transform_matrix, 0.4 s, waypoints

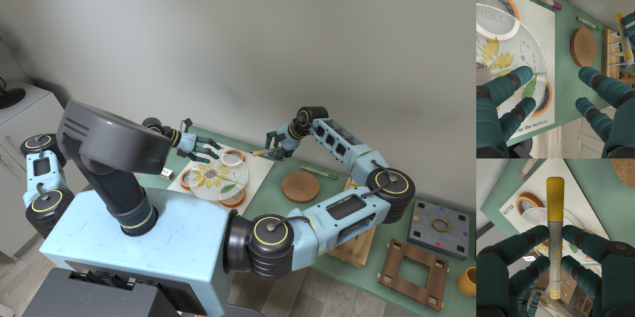R 535 -181 182, 19 53 -83, -75 -47 -47, 10, tips 19 -13 131, 19 13 131, -19 13 131, -19 -14 131. L 493 33 177, 23 -71 -67, -23 -71 67, 44, tips 19 30 131, 19 -30 131, -19 -30 131, -19 30 131. Base. Camera -179 -281 923, 65 21 -73, 20 -97 -10
right matrix: 0.634 -0.750 0.188 0.535 -0.708 -0.465 0.531 -0.181 -0.311 -0.470 -0.826 0.182; gripper: 0.010; thumb: 0.019 -0.013 0.131; index: 0.019 0.013 0.131; middle: -0.019 0.013 0.131; ring: -0.019 -0.014 0.131
left matrix: 0.946 -0.228 0.232 0.493 0.004 -0.706 -0.708 0.033 0.325 0.671 -0.667 0.177; gripper: 0.044; thumb: 0.019 0.030 0.131; index: 0.019 -0.030 0.131; middle: -0.019 -0.030 0.131; ring: -0.019 0.030 0.131
base: 0.000 0.000 0.000

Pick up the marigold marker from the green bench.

right matrix: 0.926 -0.309 0.218 0.556 -0.376 -0.690 0.618 -0.095 -0.041 -0.654 -0.755 0.181; gripper: 0.000; thumb: 0.019 -0.008 0.129; index: 0.019 0.005 0.127; middle: -0.019 0.004 0.127; ring: -0.019 -0.005 0.127
left matrix: 0.946 -0.227 0.232 0.494 0.004 -0.705 -0.709 0.032 0.324 0.672 -0.666 0.174
